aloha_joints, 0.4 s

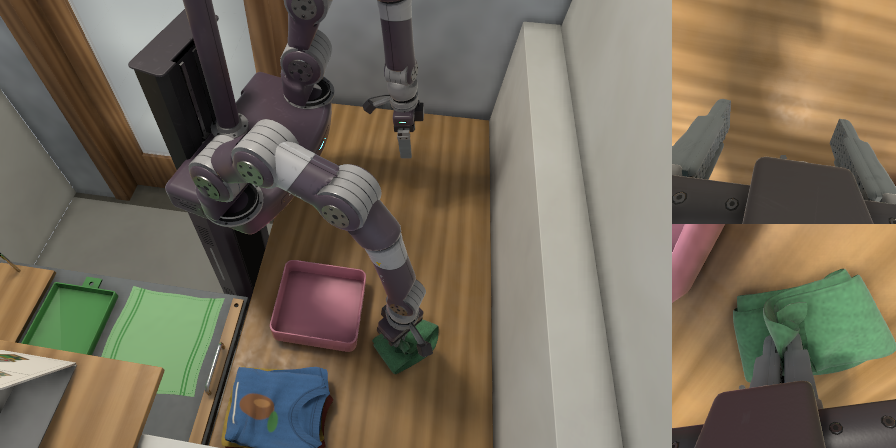R joints 6 48 36 73 -1 21 -159, 477 -231 846, 1 -1 -100, 45 89 0, 7. L joints 10 6 31 132 75 0 -71, 324 236 1004, 18 3 -98, 24 -97 1, 92. Torso joints 798. Base. Camera 525 -672 1957, -23 51 -83, 91 40 -1
[0.175, 0.110, 0.546, 2.302, 1.304, -0.002, -1.239, 0.97, 0.099, 0.841, 0.636, 1.277, -0.011, 0.371, -2.767, 0.08, 0.798, 0.000, 0.000, 0.000]

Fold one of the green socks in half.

[0.175, 0.110, 0.546, 2.302, 1.304, -0.002, -1.239, 0.97, 0.124, 0.851, 0.643, 1.275, -0.010, 0.358, -2.793, 0.08, 0.798, 0.000, 0.000, 0.000]
